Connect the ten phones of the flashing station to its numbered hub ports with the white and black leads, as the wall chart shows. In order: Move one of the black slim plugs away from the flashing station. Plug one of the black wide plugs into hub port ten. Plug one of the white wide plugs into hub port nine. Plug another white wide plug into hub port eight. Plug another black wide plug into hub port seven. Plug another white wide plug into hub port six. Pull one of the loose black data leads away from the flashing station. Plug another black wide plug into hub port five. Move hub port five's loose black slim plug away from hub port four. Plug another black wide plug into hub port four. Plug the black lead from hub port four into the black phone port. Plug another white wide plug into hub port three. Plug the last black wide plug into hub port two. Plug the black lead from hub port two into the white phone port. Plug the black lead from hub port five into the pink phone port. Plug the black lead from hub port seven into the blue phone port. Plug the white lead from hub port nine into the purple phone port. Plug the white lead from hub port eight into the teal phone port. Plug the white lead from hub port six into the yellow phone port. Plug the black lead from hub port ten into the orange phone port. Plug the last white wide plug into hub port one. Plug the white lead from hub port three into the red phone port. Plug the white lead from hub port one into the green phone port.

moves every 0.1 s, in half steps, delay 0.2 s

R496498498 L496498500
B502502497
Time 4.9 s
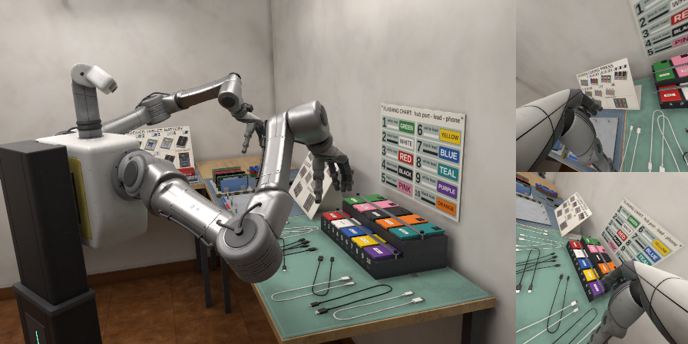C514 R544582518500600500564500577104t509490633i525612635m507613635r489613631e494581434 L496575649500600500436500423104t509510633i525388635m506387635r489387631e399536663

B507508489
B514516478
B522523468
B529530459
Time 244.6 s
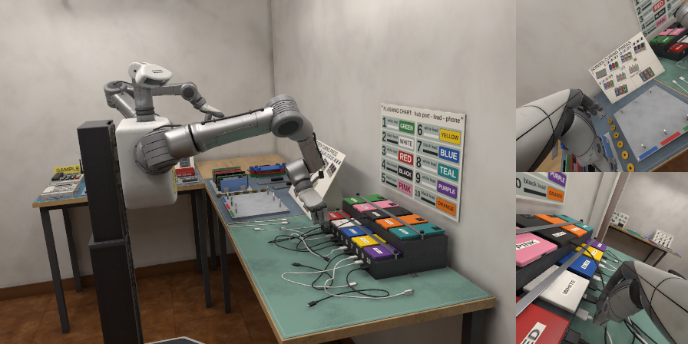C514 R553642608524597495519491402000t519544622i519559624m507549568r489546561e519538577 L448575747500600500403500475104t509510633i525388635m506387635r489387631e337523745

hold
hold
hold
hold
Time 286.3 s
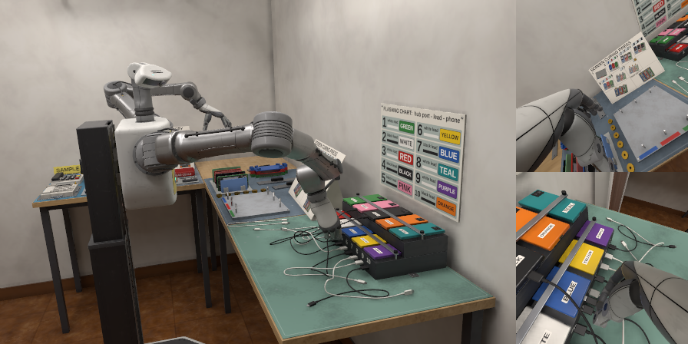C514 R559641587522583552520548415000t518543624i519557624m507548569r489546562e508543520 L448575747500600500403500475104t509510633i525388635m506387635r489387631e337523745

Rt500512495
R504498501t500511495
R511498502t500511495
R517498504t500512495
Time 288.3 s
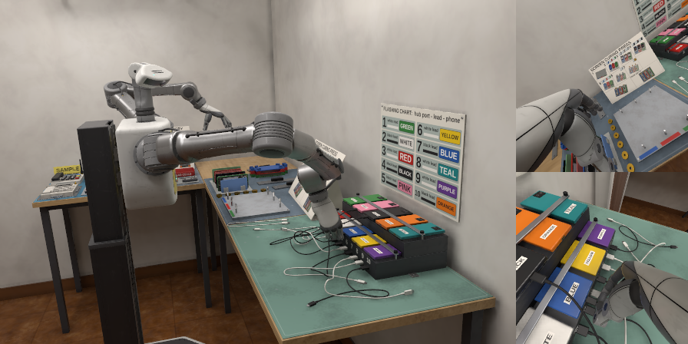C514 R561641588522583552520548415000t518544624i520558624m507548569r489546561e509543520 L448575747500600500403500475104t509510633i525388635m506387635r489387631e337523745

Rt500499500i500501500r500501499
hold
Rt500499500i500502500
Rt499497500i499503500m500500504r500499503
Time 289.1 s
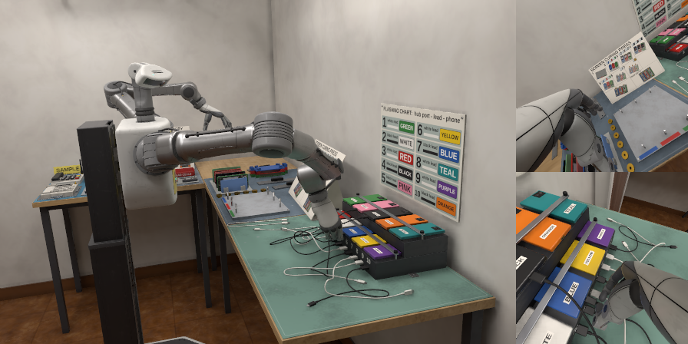C514 R560641588522583552520548415000t518539623i519563624m507547574r489545565e509543520 L448575747500600500403500475104t509510633i525388635m506387635r489387631e337523745

Rm500500502
Rm500500502
hold
hold
hold
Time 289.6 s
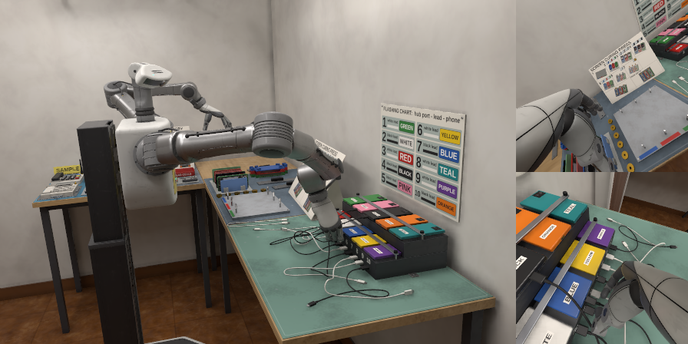C514 R560641588522583552520548415008t517534622i518568623m507546579r489543571e509543520 L448575747500600500403500475104t509510633i525388635m506387635r489387631e337523745

R495490497
R493478496500502500500
R487460489498516500500
R483452481495534503500e497468507
R491464471493560506500e507476523
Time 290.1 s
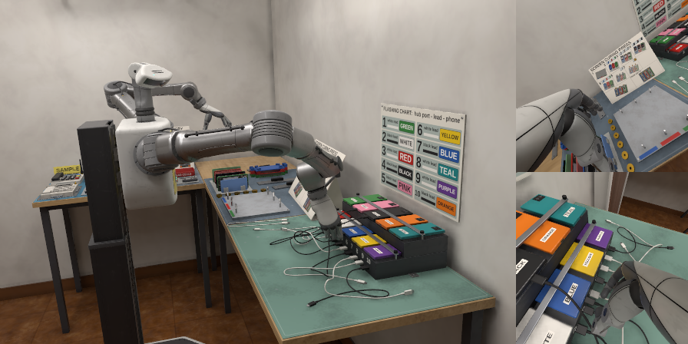C514 R560638587523583551518548414008t517534623i518569623m507546580r489543571e508542519 L448575747500600500403500475104t509510633i525388635m506387635r489387631e337523745

R502486465492582508500
R509498461490594511500
R511500458491596513500
R511500458495596514500
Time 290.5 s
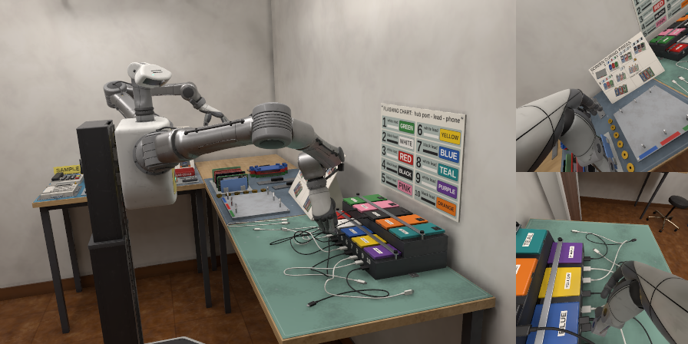C514 R559632579540586531473543414008t517533623i518569623m507546580r489543571e509538522 L448575747500600500403500475104t509510633i525388635m506387635r489387631e337523745

R513498458497596513500
R515498457499596515500e513526520
R515500457503596514500
R516498455505594511500
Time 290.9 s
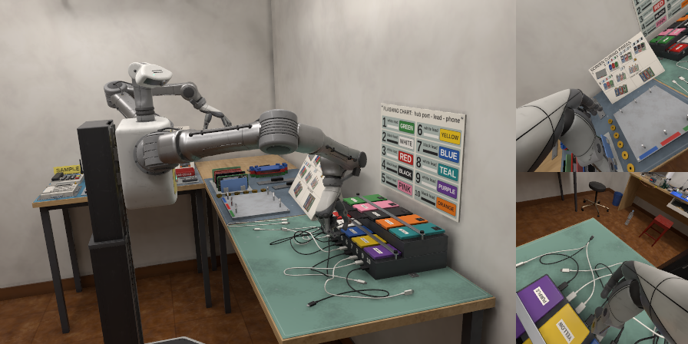C514 R562632569540591497418534454008t517533623i518569623m507546580r489543571e512543528 L448575747500600500403500475104t509510633i525388635m506387635r489387631e337523745

R516500453509594510500
R516500453511594510500
R517500451512596507500
R517498451513596503500
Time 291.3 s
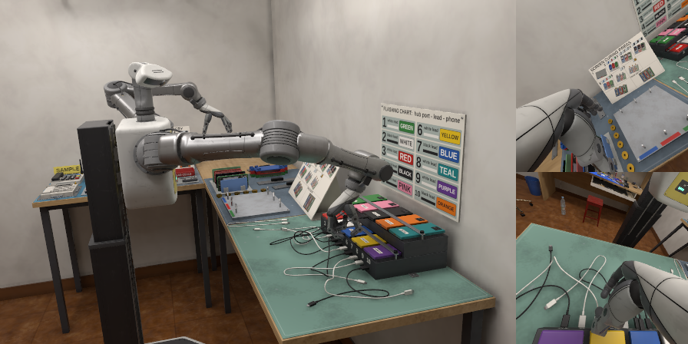C514 R565632559521595478406526522008t517533623i518569623m507546580r489543571e513550527 L448575747500600500403500475104t509510633i525388635m506387635r489387631e337523745

R514498447515596501500
R514500447516596498500
R514500447516596496500
R512498448513596493500
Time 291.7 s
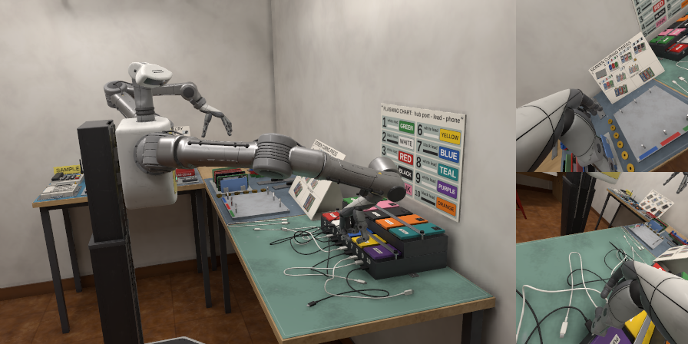C514 R568632550502598478437518576008t517533623i518569623m507546580r489543571e509557518 L448575747500600500403500475104t509510633i525388635m506387635r489387631e337523745

R510498448512596491500e434482419
R510500448511596487500
R508506447509594486500
R506534447507578486500
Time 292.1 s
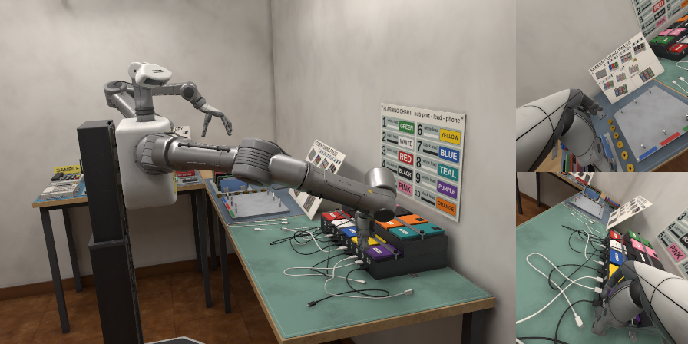C514 R571633538493599491514510599008t517533623i518569623m507546580r489543571e498556502 L448575747500600500403500475104t509510633i525388635m506387635r489387631e337523745

R506562449505554488500
R506564464503530493500
R501546479
R498522492
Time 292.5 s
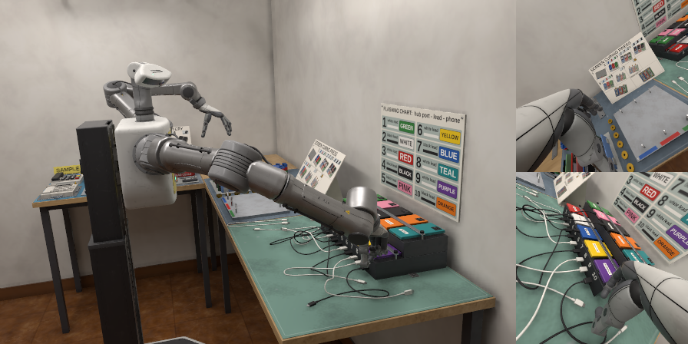C514 R573640528497600498559504581008t517533623i518569623m507546580r489543571e486556491 L448575747500600500403500475104t509510633i525388635m506387635r489387631e337523745

hold
hold
R496498501
hold
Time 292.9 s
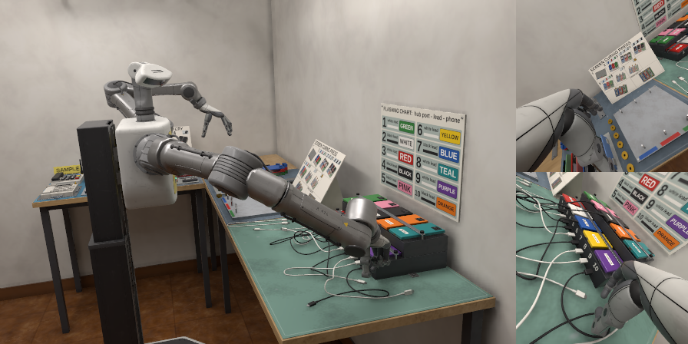C514 R574646525498600498563503578008t517533623i518569623m507546580r489543571e485559490 L448575747500600500403500475104t509510633i525388635m506387635r489387631e337523745

hold
hold
hold
hold
R499498502
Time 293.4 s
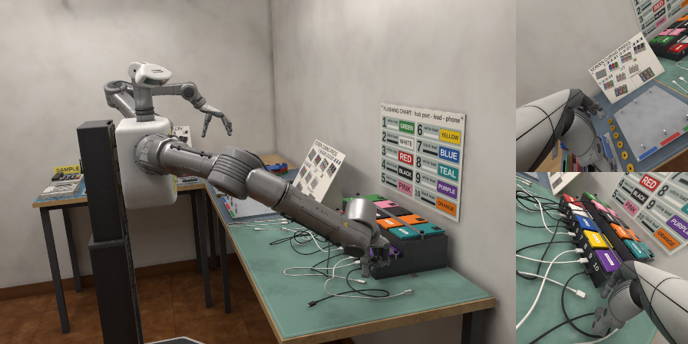C514 R574646525498600498562503578008t517533623i518569623m507546580r489543571e485559490 L448575747500600500403500475104t509510633i525388635m506387635r489387631e337523745

R497498503
R497498503
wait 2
R494504510497504495500
R488514519491510490500
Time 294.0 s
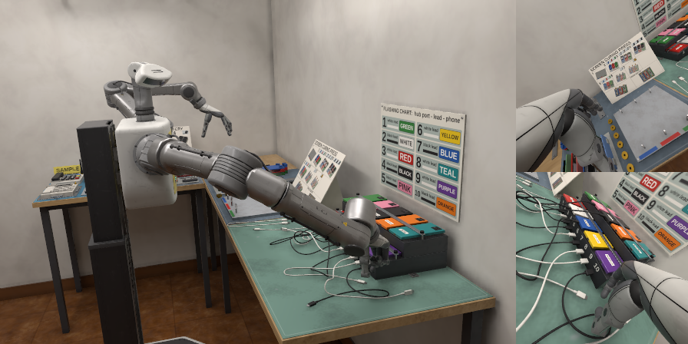C514 R574646526498600498562503578008t517533623i518569623m507546580r489543571e485559490 L448575747500600500403500475104t509510633i525388635m506387635r489387631e337523745

R481526531484516483500
R477534540480520478500
R482534535486514483500i500501501
R490530519494506491500
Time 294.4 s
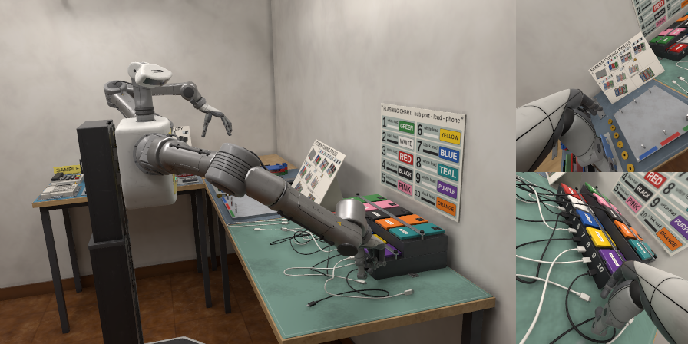C514 R572650529505599491568503573007t517533623i518567623m507546580r489543571e484556489 L448575747500600500403500475104t509510633i525388635m506387635r489387631e337523745

R496526507498502499500
R498516499
hold
R498504499
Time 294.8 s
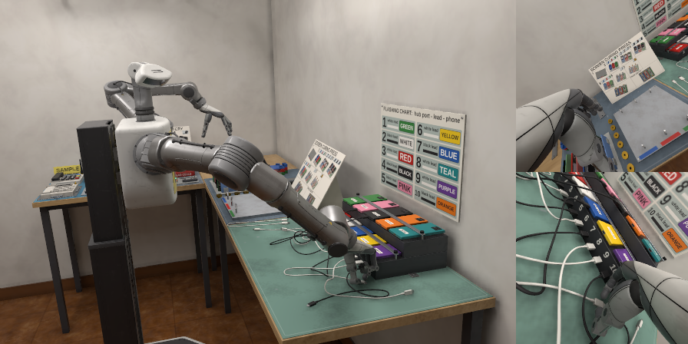C514 R570657534512598484573502568008t517533623i518568624m507546580r489543571e487554491 L448575747500600500403500475104t509510633i525388635m506387635r489387631e337523745

hold
hold
hold
Ri499501501e508488508
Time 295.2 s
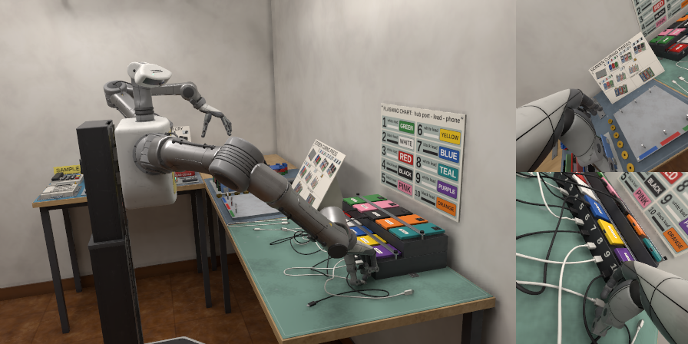C514 R570657534513598484573502568007t517533623i518567623m507546580r489543571e487555492 L448575747500600500403500475104t509510633i525388635m506387635r489387631e337523745

hold
Re508488508
hold
Ri499502501e508490508
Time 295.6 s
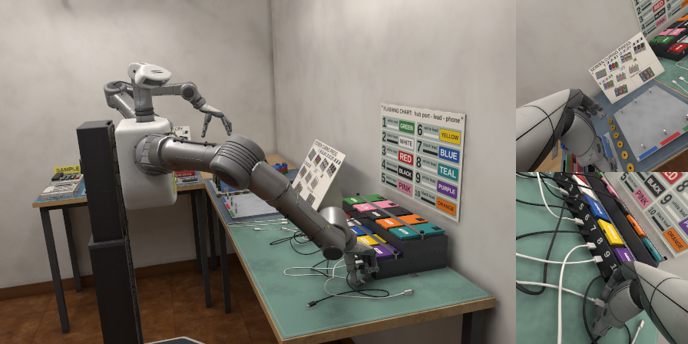C514 R570657534512598484573502568007t517533623i518567623m507546580r489543571e487553492 L448575747500600500403500475104t509510633i525388635m506387635r489387631e337523745

hold
hold
hold
hold
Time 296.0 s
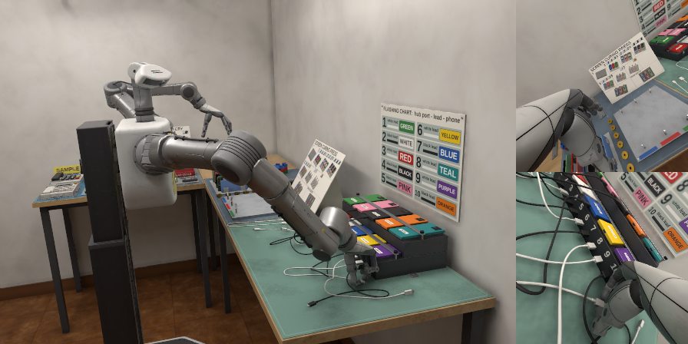C514 R570657534512598484573502568007t517533623i518567623m507546580r489543571e488551493 L448575747500600500403500475104t509510633i525388635m506387635r489387631e337523745

Ri499502501
Re497502497
Re494504493
Re489510490
Ri499503502e487516487
Re481524480
Re474534475
Re468544469
Re460558462
Re452574456
Rt500501500e443590450
Rt501504500i500497501e445586451
R500502498t501506500i501496501e445582451
Ri501495500e503496503
R497502497t501506500i501495500e445580451
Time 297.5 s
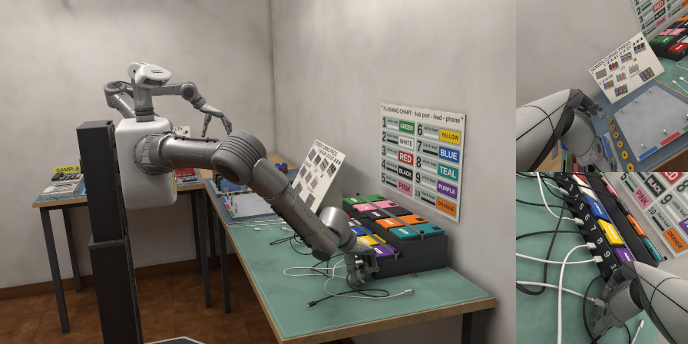C514 R570657534512598484573502568005t517536623i518567624m507546580r489543571e488551493 L448575747500600500403500475104t509510633i525388635m506387635r489387631e337523745

R495496497t500502499i500498499e495498495
R495486497t500504498i500496498m500501499r500500499e479512480
R490470494498506500500t500505497i500495497m500500497r500500497e448540455
R483454490498514500500t501506498i501494498m500500497e434560446
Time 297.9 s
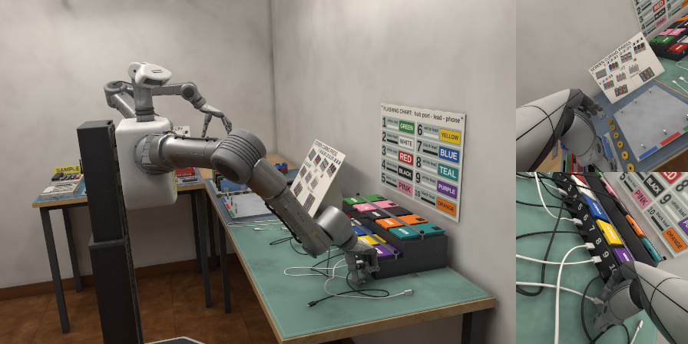C514 R571656534512598485573502568000t518540623i519563624m507546579r489543571e488550493 L448575747500600500403500475104t509510633i525388635m506387635r489387631e337523745

R472448484502528501500t501507498m500500496r500500497e438532455
R461458483507542504500i501493497m500500497r500500497
R456474486512552505500t500505499i501496498m500500497r500500497
R449488485514556507500t500504499i501496499m500500497r500501497
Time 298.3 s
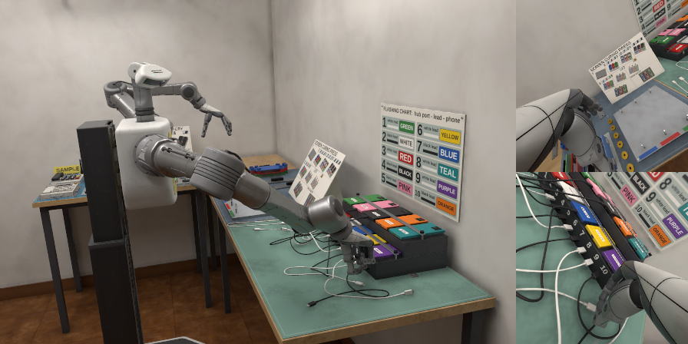C514 R567649532509598484581502559000t519544621i520559622m507546576r489543568e476558484 L448575747500600500403500475104t509510633i525388635m506387635r489387631e337523745

R458496487512542505500t500499502i500500502m499500506r500500506
R478498495507520503500t500501502i500498502
Rt500501501i500497501
Rt500502499i500498499m500501502r500500501
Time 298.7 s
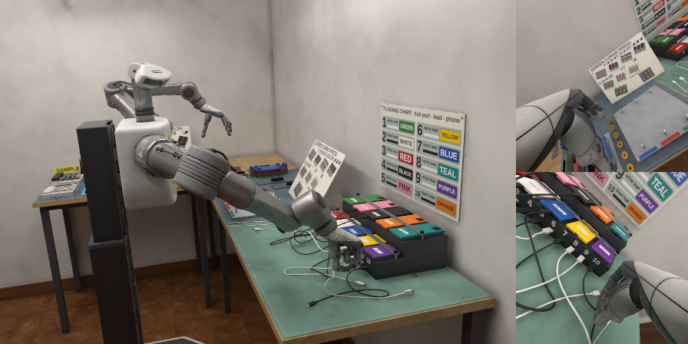C514 R557645529500600491596502527000t519545621i520558623m507546574r489544566e468556479 L448575747500600500403500475104t509510633i525388635m506387635r489387631e337523745

Rt500504498i500496498m500501499r500500498
R502498501500492502500t500502499i500499499
R509500504503482503500t499495500i499504500m500501500r500500499
R516502506504474507500t498490500i499508500m500500501r500500501
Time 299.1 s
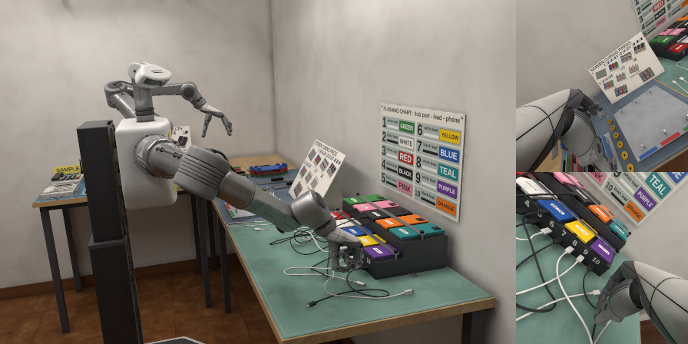C514 R557645529499600492597503525000t519545622i519558624m507547579r489543570e468556479 L448575747500600500403500475104t509510633i525388635m506387635r489387631e337523745

R522504507504468509500i499508500m500500502r500500502
R525504509504464509500t499494500
R523502509504464507500
R520500508502470508500
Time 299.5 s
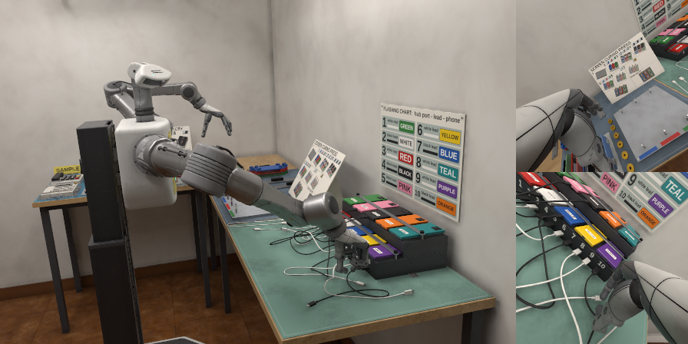C514 R560646530496600494591506542003t517537622i519565624m507547580r489543571e472555481 L448575747500600500403500475104t509510633i525388635m506387635r489387631e337523745

R516500506499474506500
R508498506501484504500
R501498504500494502500
hold
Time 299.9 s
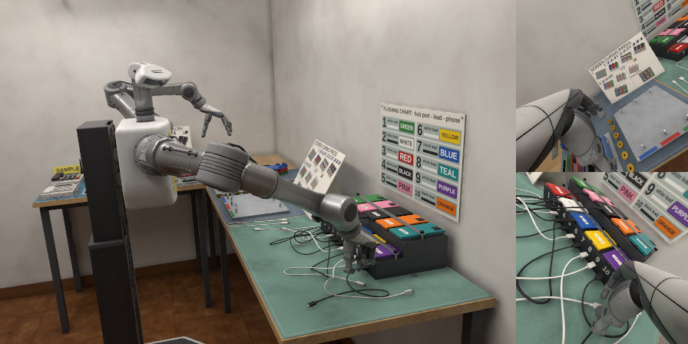C514 R565647532491599495577510563006t517535622i518567624m507547581r489543572e479555486 L448575747500600500403500475104t509510633i525388635m506387635r489387631e337523745

hold
hold
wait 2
R497512503500496500500
R493526506500494500500
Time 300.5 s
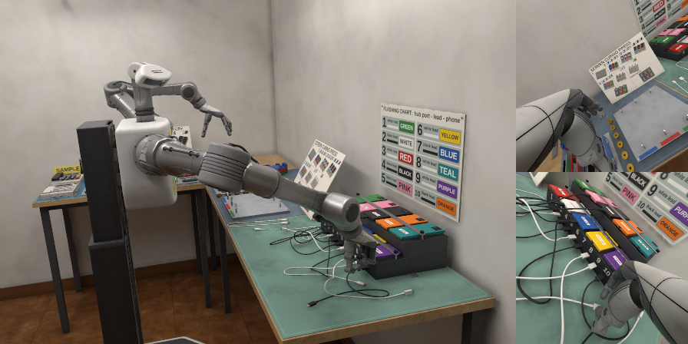C514 R565647533491599495576511564006t517535622i518567624m507547581r489543572e480555486 L448575747500600500403500475104t509510633i525388635m506387635r489387631e337523745

R494538508500494500500
R495542505
R497532503
R498518500
